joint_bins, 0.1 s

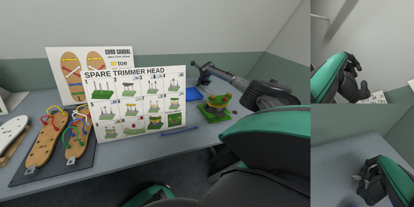R joints 67 68 -67 53 50 -60 78, 523 -702 10, 13 2 -99, 16 -99 0, 0, tips 18 37 106, 22 53 108, 7 43 66, -10 41 59, -22 41 54. L joints 100 46 -26 115 44 -96 36, 476 231 586, 76 0 -66, -66 0 -76, 15, tips 17 -25 107, 17 -68 108, 7 -43 75, -10 -40 66, -21 -39 60. Torso joints 250. Base. Head -30 38. Camera 125 -44 456, 60 -40 -70, -50 -86 6

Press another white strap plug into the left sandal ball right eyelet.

128 128 128 128 128 128 128 0 128 128 128 128 128 128 128 128 128 128 128 128 128 128 128 128 128 128 128 128 128 128 41 128 128 128 128 128 128 128 128 128 128 128 128 128 128 128 128 128 128 128 128 128
